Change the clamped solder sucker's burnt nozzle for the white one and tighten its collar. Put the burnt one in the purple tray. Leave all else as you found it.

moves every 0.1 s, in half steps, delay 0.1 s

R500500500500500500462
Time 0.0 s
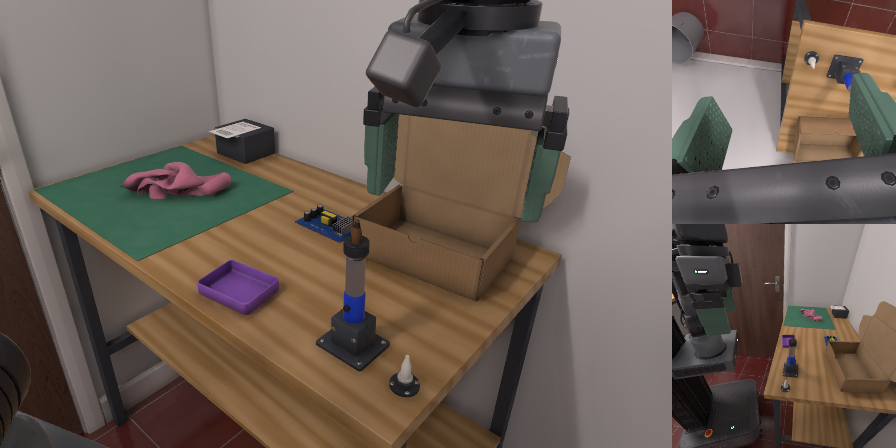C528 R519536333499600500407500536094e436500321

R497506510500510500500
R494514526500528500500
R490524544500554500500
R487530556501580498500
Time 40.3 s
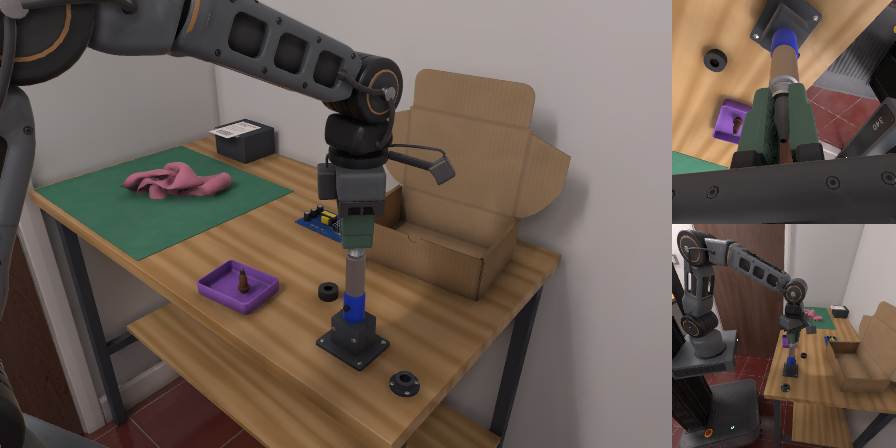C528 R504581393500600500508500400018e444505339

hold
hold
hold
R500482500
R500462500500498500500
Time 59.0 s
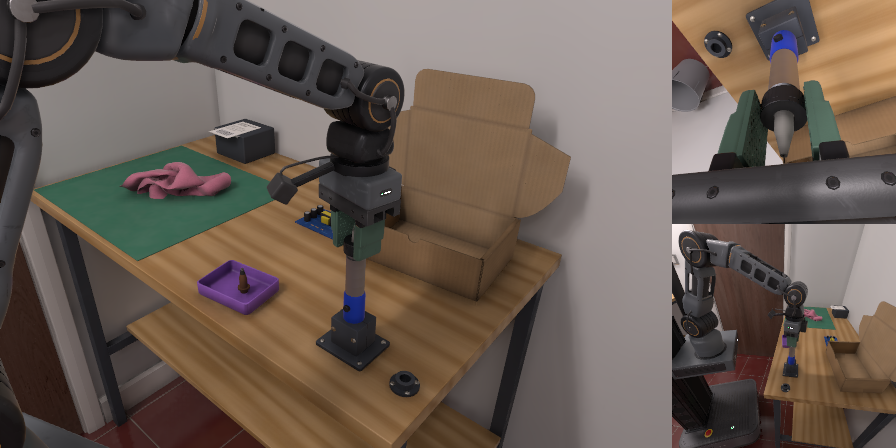C528 R505584393500600500458500591031e445505340

R500500500500622500500
R500500500500622500500
R500500500500624500500
R500500500500624500500
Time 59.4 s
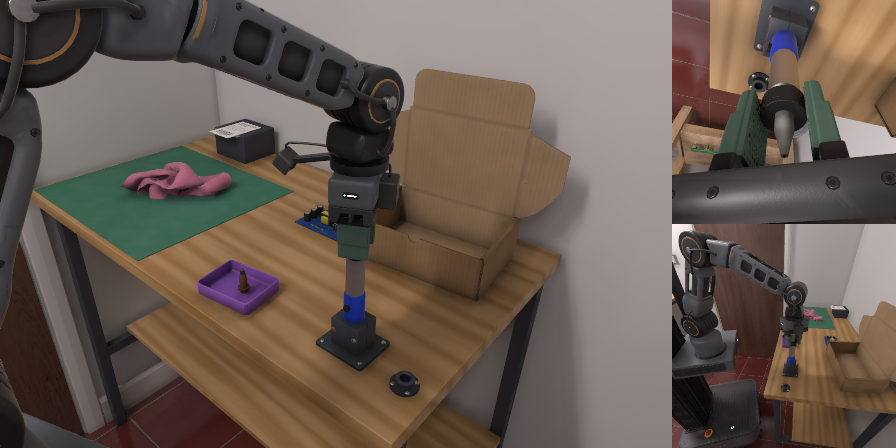C528 R505584393500600500544501590031e445505340

R500500500500620500500
R500500500500610500500
R500500500501594498510
R500500500501556498500
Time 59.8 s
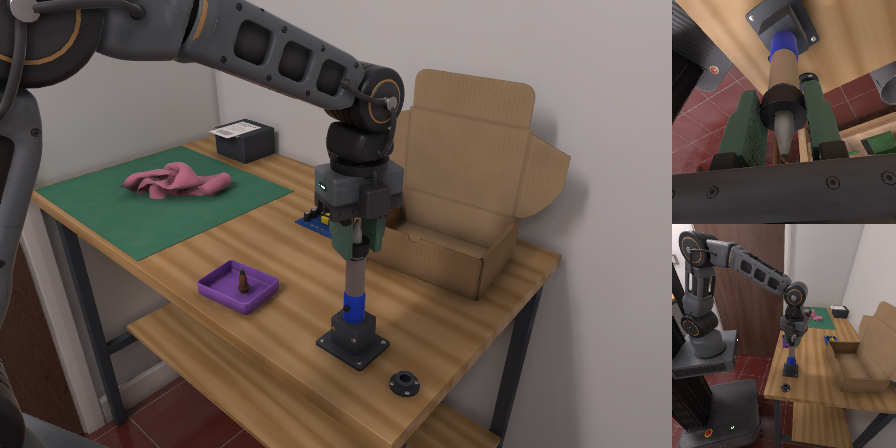C528 R505584393500600500595500531031e445505340

R500500500500514500500
R500500500500472500500
R500500500500438500500
R500498500500408500500
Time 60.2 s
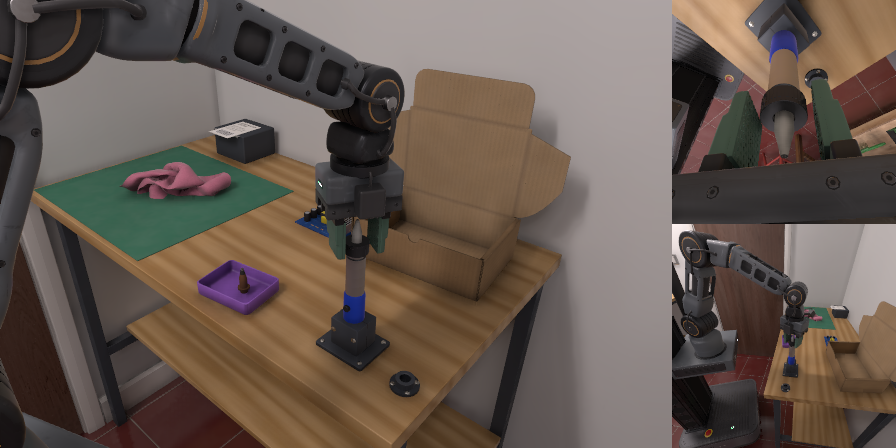C528 R505584393500600499590501544041e445505340

R500498500500388500500
R500500500500380500500
R500502500500378500500
R500500500500378500500
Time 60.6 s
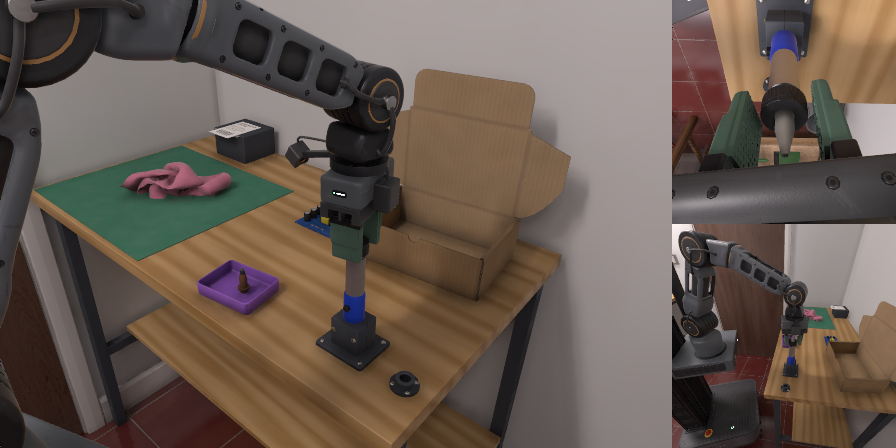C528 R505584393500600500527500596041e445505340

R500500500500376500500
R500500500500376500500
R500500500500378500500
R500500500498378499500
